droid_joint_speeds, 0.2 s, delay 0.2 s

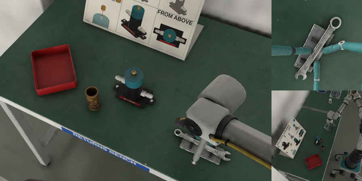R joints 107 62 -123 133 75 -69 74, 465 -254 -11, 5 0 -100, 100 -3 5, 31, tips 0 -21 168, 19 11 167, -19 11 167. Torso joints 293. Base. Camera 39 -253 845, 50 26 -83, 45 -89 0

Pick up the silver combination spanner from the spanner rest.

[0.00, 0.00, 0.00, 0.00, 0.00, 0.00, 0.00, 0.91, 0.000, 0.019, 0.000, -0.013, -0.012, 0.000, 0.014, -0.012, 0.000, 0.000, 0.000, 0.000, 0.00]
